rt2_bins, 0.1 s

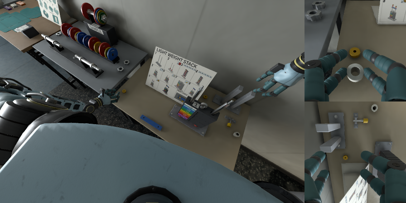R 523 -359 325, 0 -1 -100, -97 24 0, 58, tips 19 -57 131, 19 17 131, -19 17 131, -19 -57 131. L 381 406 69, 84 -22 -50, -25 -97 0, 24, tips 19 20 131, 19 -21 131, -19 -21 132, -19 22 132. Base. Camera 112 22 716, 42 15 -90, 34 -94 0

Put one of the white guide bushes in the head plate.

0 128 128 128 128 128 128 122 128 128 128 128 128 128 128 128 128 128 128 128 133 121 131 126 128 119 198 128 128 128 128 128 128 128 128 128 128 127 128 128 128 128
